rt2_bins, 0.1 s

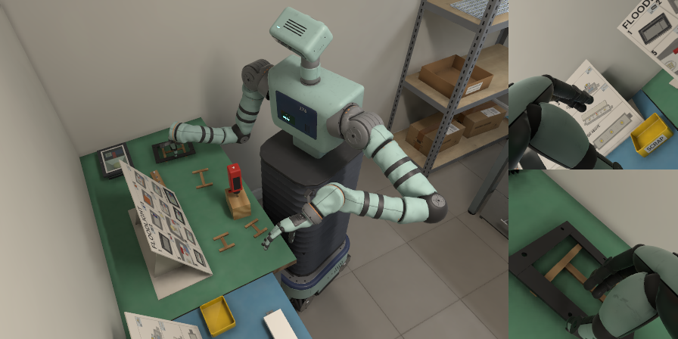R 352 -471 45, 11 -5 -99, -37 -93 1, 32, tips 13 17 104, 18 61 105, 3 62 105. L 463 267 232, 43 -12 -89, -86 23 -45, 81, tips 13 10 103, 18 -89 104, 3 -89 105. Base. Camera 917 692 1165, -46 -53 -71, -72 69 -4

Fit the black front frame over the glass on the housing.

0 128 128 126 128 130 127 154 128 128 128 128 128 128 128 128 128 128 128 128 128 128 128 0 128 128 128 128 128 128 128 128 128 128 128 128
